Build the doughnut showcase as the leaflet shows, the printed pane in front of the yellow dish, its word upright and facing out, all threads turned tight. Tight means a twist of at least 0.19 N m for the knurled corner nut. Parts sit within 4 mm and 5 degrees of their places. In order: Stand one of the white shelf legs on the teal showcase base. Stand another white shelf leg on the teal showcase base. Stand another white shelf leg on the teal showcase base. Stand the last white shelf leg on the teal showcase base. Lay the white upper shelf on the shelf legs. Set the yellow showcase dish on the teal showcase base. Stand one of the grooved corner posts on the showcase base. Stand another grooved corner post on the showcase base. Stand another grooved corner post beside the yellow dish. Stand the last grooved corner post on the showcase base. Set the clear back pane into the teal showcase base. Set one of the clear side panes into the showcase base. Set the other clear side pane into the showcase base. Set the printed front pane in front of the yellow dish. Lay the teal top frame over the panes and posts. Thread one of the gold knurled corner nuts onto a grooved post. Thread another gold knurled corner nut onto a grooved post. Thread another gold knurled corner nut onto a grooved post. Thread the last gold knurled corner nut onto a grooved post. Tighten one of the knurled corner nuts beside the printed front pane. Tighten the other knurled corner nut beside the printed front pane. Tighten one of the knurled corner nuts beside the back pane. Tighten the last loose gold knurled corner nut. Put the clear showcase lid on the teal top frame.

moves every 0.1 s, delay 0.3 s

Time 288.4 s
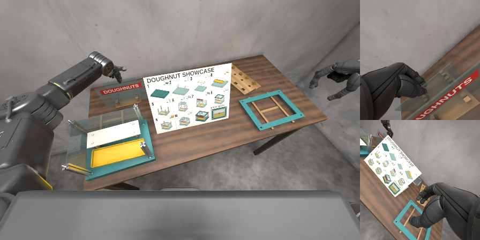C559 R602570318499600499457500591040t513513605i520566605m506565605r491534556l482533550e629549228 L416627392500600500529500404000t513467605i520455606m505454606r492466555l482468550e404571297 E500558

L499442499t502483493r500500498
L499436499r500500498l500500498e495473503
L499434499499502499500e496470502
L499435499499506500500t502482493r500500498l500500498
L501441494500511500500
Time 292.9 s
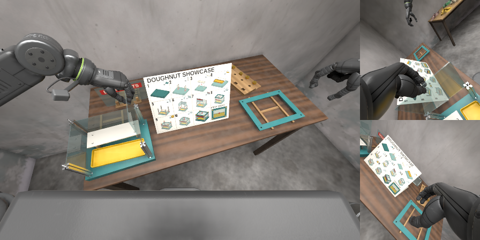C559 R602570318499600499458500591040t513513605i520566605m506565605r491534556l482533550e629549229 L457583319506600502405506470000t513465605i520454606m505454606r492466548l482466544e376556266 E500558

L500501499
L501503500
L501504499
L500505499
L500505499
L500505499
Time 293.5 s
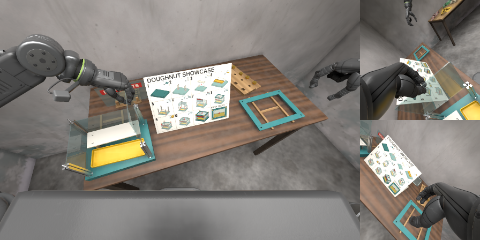C559 R602570318499600499457500591040t513513605i520566605m506565605r491534556l482533550e629549229 L457583319506600502405506470000t513465605i520454606m505454606r492466548l482466544e376556266 E500558

L500505499
L499505499
hold
hold
hold
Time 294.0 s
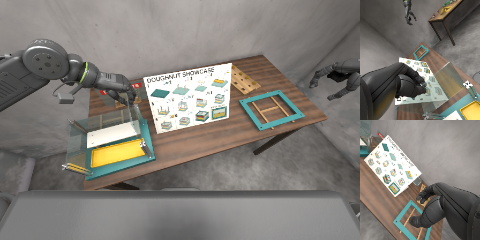C559 R602570318499600499457500591040t513513605i520566605m506565605r491534556l482533550e629549229 L457586319506600502405506470000t513465605i520454606m505454606r492466548l482466544e376557266 E500558

hold
L499509498e499497498
L499520498501500499500e498500495
L499532498
L499539498t503483493i498509496m499510495r500499499l500499499
L499544498
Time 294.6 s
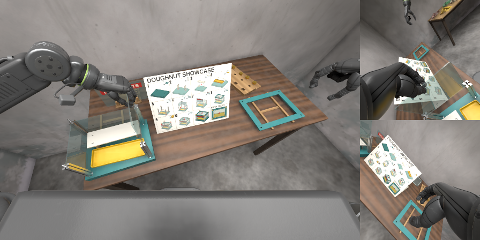C559 R602570318499600499457500591040t513513605i520566605m506565605r491534556l482533550e629549229 L457587319506600502405506470000t513465605i520454606m505454606r492466548l482466544e376557266 E500558

L499545498
L500546498
L500545499t502483493m500509495r499499500l500499500
L500541499
L500536499
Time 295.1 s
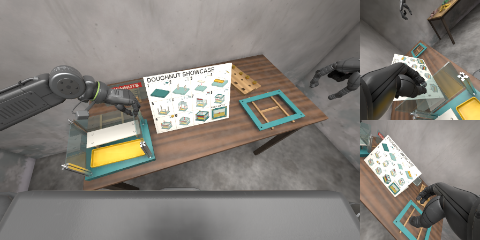C559 R602570318499600499458500591040t513513605i520566605m506565605r491534556l482533550e629549229 L457602319507600502405507470000t513465605i521455605m505455606r492465547l482465543e376560264 E500558

L499526499
L499518498
hold
L500504499
hold
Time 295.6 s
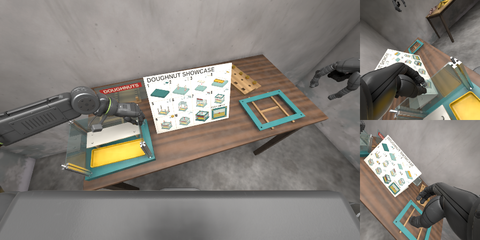C559 R602570318499600499457500591040t513513605i520566605m506565605r491534556l482533550e629549229 L457619319507600502405507470000t513465605i521455605m506455606r491464547l482465543e377565264 E500558

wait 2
Lt502487495i498506498m499507497
Lt500495499i499502499m500502499
Lt500501500i500499500m500499500
Lt500501500i500499500m500499500
Lt500502500i500498500m500498500
Lt500502500i500498500m500498500
Lt500506499i500495499m500495499r500500501l500501501
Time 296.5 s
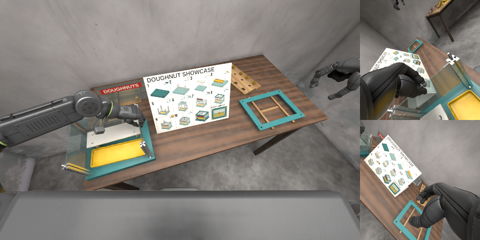C559 R602570318499600499458500591040t513513605i520566605m506565605r491534556l482533550e629549229 L457621319507600503405507470001t513467605i521454605m506454606r491464547l482465543e377566264 E500558

Lt500507499i500494500m500494499r500501504l500500502
Lr500501503l500501503
Lt500503500r500501505l501502505
Lr500501504l501501503
Li499500500r500501504l500500502
L499498499r500500502l500500501
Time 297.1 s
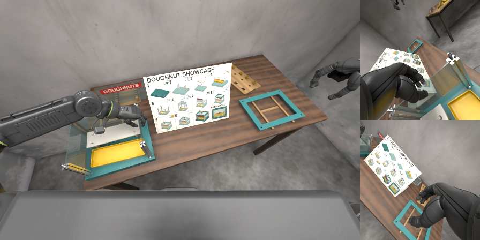C559 R602570318499600499457500591040t513513605i520566605m506565605r491534556l482533550e629549229 L457621319507600503405507470014t513474604i521447605m506447605r491465550l481465545e377566264 E500558

L500491499l500500501
L499483499500499500500r500500501
L497476503500495500500l500500501
L493473509500490500500
L488475518500484501500
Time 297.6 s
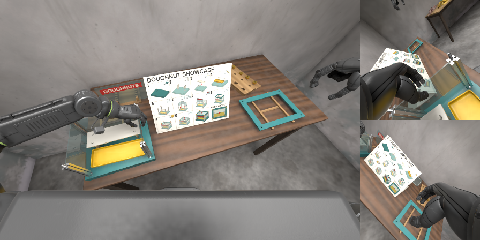C559 R602570318499600499457500591040t513513605i520566605m506565605r491534556l482533550e629549229 L457621319507600503405507470016t513475605i520447605m506446605r491466555l482466549e377566264 E500558

L484479526500480501500
L480484532499478501500l501501500
L479487536499477500500
L478489537500477501500
L478491537500477501500l500500501
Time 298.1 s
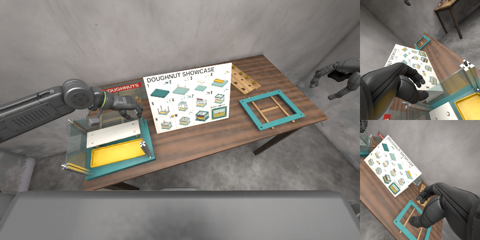C559 R602570318499600499458500591040t513513605i520566605m506565605r491534556l482533550e629549229 L454611324506600503411506456016t513475605i520447605m506446605r491466556l482466549e376563263 E500558

L477492537500477501500
L477494537500477501500
L477496537500476501500e506500513
L477497537500476501500
L477497537500476501500
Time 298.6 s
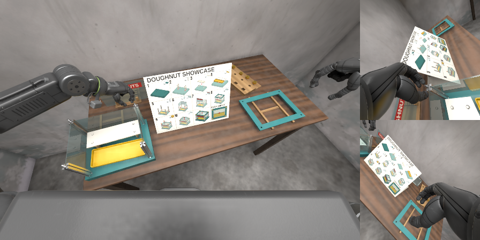C559 R602570318500600499457500591040t513513605i520566605m506565605r491534556l482533550e629549229 L445607339504600503429505430016t513475605i520447605m506446605r491466556l482467550e377562266 E500558

L477498537499477501500
L478498538499477501500
L477500538499477501500
L477501537500476501500
L477502537500476501500
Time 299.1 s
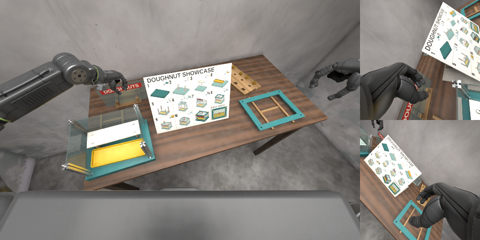C559 R602570318500600499457500591040t513513605i520566605m506565605r491534556l482533550e629549229 L436606355502600503456503410016t513475605i520447605m506446605r491466556l482467550e380563272 E500558

L478503537500476501500
L478506537500477501500
L478510536500477501500
L479514534499477501500
L484522526499477501500e522507520
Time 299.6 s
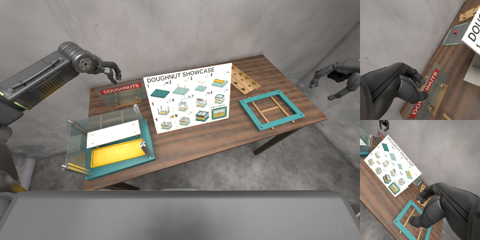C559 R602570318500600499458500591040t513513605i520566605m506565605r491534556l482533550e629549229 L427606369501600501485502401016t513475605i520447605m506446605r491466556l482467550e386565281 E500558

L490530516500478501500e519509516
L495533507500484501500
L498530501501490500500
L500521499
hold
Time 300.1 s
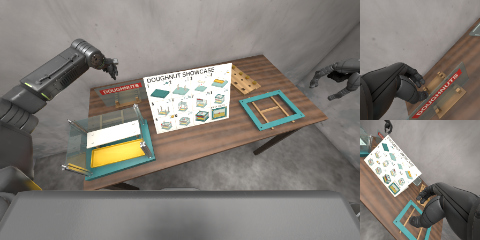C559 R602570318500600499458500591040t513513605i520566605m506565605r491534556l482533550e629549229 L419613383501600500520499402016t513475605i520447605m506446605r491466556l482467550e395568290 E500558

hold
hold
hold
L500507497501500501500
L501514496502500501500
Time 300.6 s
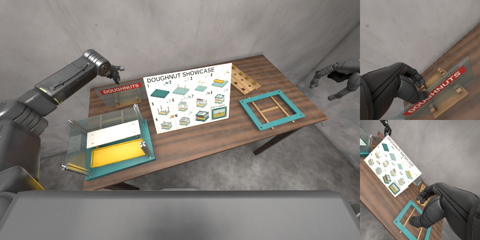C559 R602570318499600499458500591040t513513605i520566605m506565605r491534556l482533550e629549229 L419621384501600500529500404016t513475605i520447605m506446605r491466556l482467550e397571291 E500558

L501520496
L500519497
L500513498
hold
L500502499
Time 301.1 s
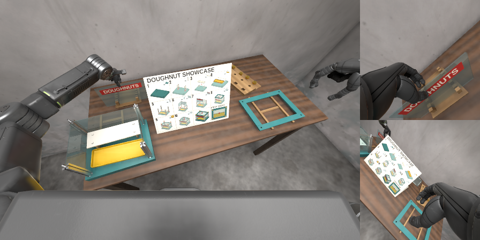C559 R602570318499600499457500591040t513513605i520566605m506565605r491534556l482533550e629549229 L419626383500600502529502404016t513475605i520447605m506446605r491466556l482467550e397573290 E500558

hold
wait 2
Lt500494500i500505500m499504500
hold
Lt500494500i500505500m500504500
Lt500494500i500506500m500504500
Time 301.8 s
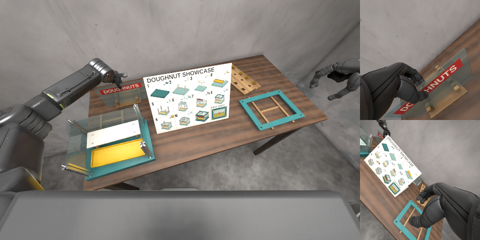C559 R602570318499600499457500591040t513513605i520566605m506565605r491534556l482533550e629549229 L419628383500600502529502404016t513475605i520447605m506447605r491466556l482467550e398574290 E500558

Lt500495500i500505500m500504500
Lt500495500i500506500m500505501
L499494499t500499499i500501499m500505500
L500486499t500496499i500503499m500501500
L500476499t500489497i499506498m500502498r500500499l500500499
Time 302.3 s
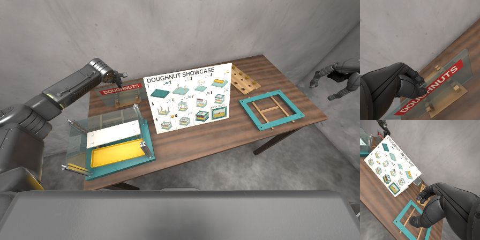C559 R602570318499600499457500591040t513513605i520566605m506565605r491534556l482533550e629549229 L419628383500600502529502404001t513467605i520454606m505453605r491466556l482467550e398574290 E500558

L500467498t501482493i499506497m499504496r500500497l501500498
L493459493500502500500t502478491i498507497m499506496
L483454485500506500500i498508497l501500498
L472452475499509500500t502481492i497508496r500500498l501500498
L464452468499511500500t503481492i498507497m500507497r500500498e465474466
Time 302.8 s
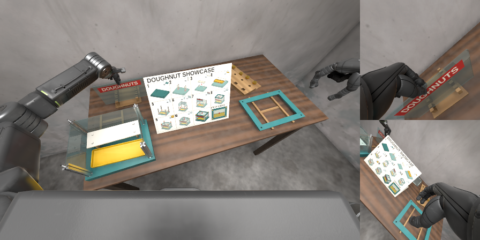C559 R602570318499600499457500591040t513513605i520566605m506565605r491534556l482533550e629549228 L419621383500600502529502404000t513467605i521456606m505455604r491466554l482467549e396572289 E500558

L459454463499512500500i498506497m500508496r500500498l500500498e465473462
L456456461499512500500
L455458459499512499500t504480492r500500498l500500498
L455459459499512499500
L455459459499512499500
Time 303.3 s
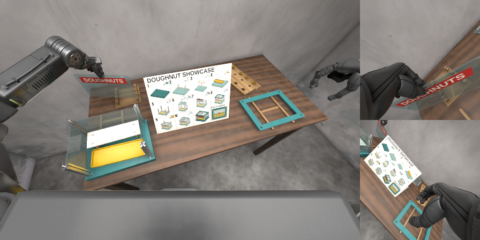C559 R602570318499600499457500591040t513513605i520566605m506565605r491534556l482533550e629549229 L407602373499600502516502401000t511466605i520458605m505454605r492467551l482467546e385563280 E500558

L454460458499512500500t505480492r500499498l500499498
L453461458499512500500
L453462458499512500500
L454462458499512500500
L454463458499511500500
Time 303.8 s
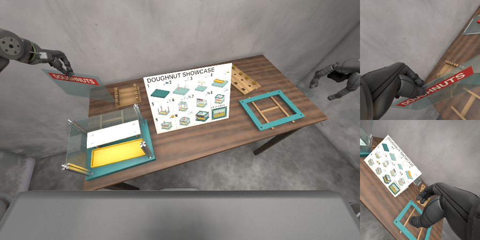C559 R602570318499600499457500591040t513513605i520566605m506565605r491534556l482533550e629549229 L389586356500600501499501400000t512467605i520458605m505454605r492466549l482466544e375554262 E500558

L459467462499510500500r500499499l500499500
L465473468500509500500
L476482478
L487489487500504500500
hold
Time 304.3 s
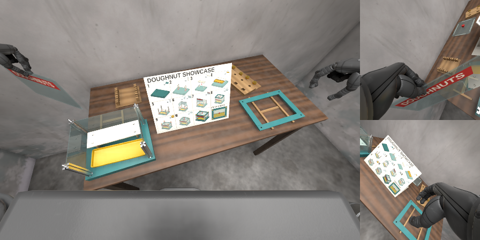C559 R602570318500600499457500591040t513513605i520566605m506565605r491534556l482533550e629549229 L371572340500600500484500401000t512467605i520458605m505454605r492465548l482466543e371548247 E500558

hold
hold
L500499499
hold
B500496503
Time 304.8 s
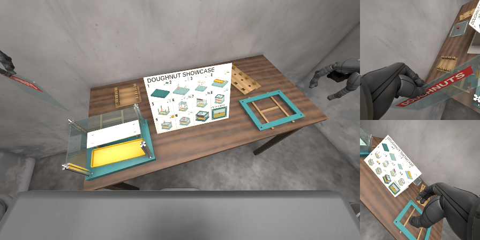C559 R602570318500600499457500591040t513513605i520566605m506565605r491534556l482533550e629549229 L366569336500600500479500402000t512467605i520458605m505454605r492465547l482465543e371546244 E500558

B501488508
B501478514
B501469520
Lt506480492r499499499 B502461526
B503454531
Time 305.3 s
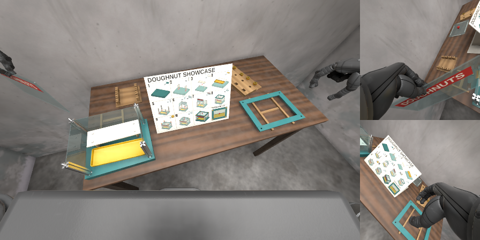C559 R603569318500600500457500591040t513513605i520566605m506565605r491534556l482533550e630549228 L367569336500600500479500402000t512467605i520458605m505454605r492465547l482465543e371546245 E500558

B504447535
B504441539
B505437542
B505434544
B505431546
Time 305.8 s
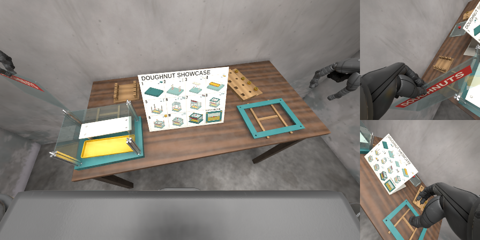C559 R603570318500600499458500591040t513513605i520566605m506565605r491534556l482533550e627549227 L366569336500600500479500402000t512467605i520458606m505454605r491464547l482465543e369546246 E500558

B505429547
B505429547
B505431546
B505433545
B505437542
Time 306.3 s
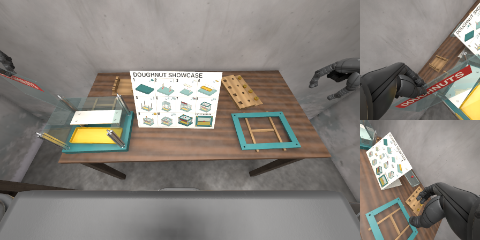C559 R602570318500600499457500591040t513513605i520566605m506565605r491534556l482533550e626549227 L366569337500600500479500402000t512467605i520458606m505454605r491464547l482465543e368546247 E500558

B504442539
B504448535
B503454530
B502462525
B501470520
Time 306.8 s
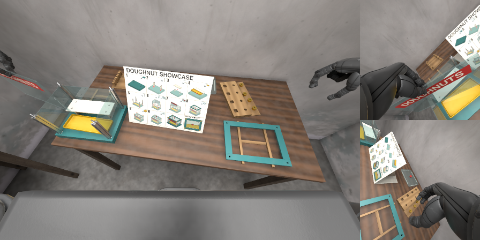C559 R602570318499600499457500591040t513513605i520566605m506565605r491534556l482533550e626549228 L366568336500600500479500402000t513467605i520457606m505454605r491464547l482465543e368546246 E500558

B501479514
B501488508
Lt505479491i498507497m499507497
hold
hold
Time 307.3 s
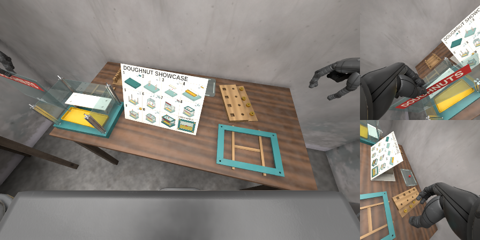C559 R602570318499600499457500591040t513513605i520566605m506565605r491534556l482533550e627549229 L366568336499600500479500402000t513466605i520457606m505454605r491464547l482465543e369546244 E500558

hold
hold
hold
hold
hold
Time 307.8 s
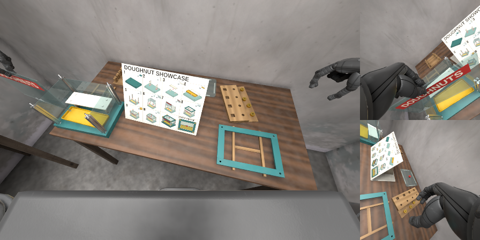C559 R602570318500600499458500591040t513513605i520566605m506565605r491534556l482533550e630549229 L366569336500600500479500402000t512466605i520457606m504454605r491464547l482465543e371546244 E500558

hold
L500504498500496499500
L501509498500492499500
L501514498500488498500
L501516498501487498500
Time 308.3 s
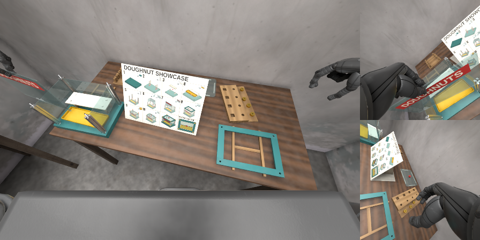C559 R602570318500600499457500591040t513513605i520566605m506565605r491534556l482533550e629549229 L366569336500600500479500402000t512466605i520457606m504454605r491464547l482465543e371546244 E500558

L501518498501489498500
L501518498
L501513498
hold
hold
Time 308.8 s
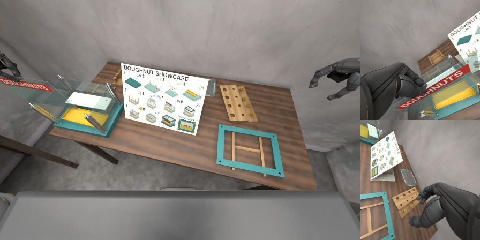C559 R602570318500600499458500591040t513513605i520566605m506565605r491534556l482533550e629549229 L366575336502600501494501400000t512466605i520457606m504454605r491464547l482465543e370546241 E500558

hold
hold
L502502498502500502500
L503506498503501504500
L503511497503501504500
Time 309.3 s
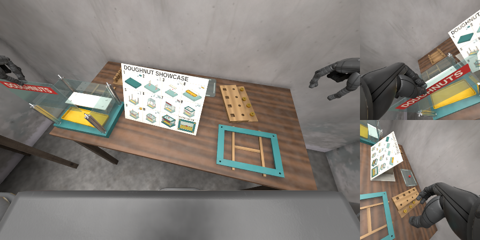C559 R602570318500600499457500591040t513513605i520566605m506565605r491534556l482533550e629549229 L367578336503600501496501400000t512466605i520457606m504454605r491464547l482465543e370545239 E500558

L501513498
L501511498
hold
hold
hold
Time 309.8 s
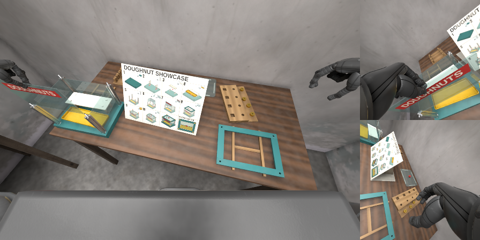C559 R602570318500600499457500591040t513513605i520566605m506565605r491534556l482533550e629549229 L367582336499600504495504400000t512466605i520457606m504454605r491464547l482465543e370545237 E500558

hold
L500500499
L499502499
L498505499
L499506499
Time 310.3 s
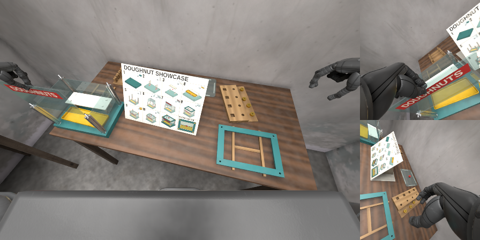C559 R602570318500600499457500591040t513513605i520566605m506565605r491534556l482533550e629549229 L367583336499600504495504400000t512466605i520457606m504454605r491464547l482465543e370544237 E500558

L499506499
L500506499
L500505499
hold
hold
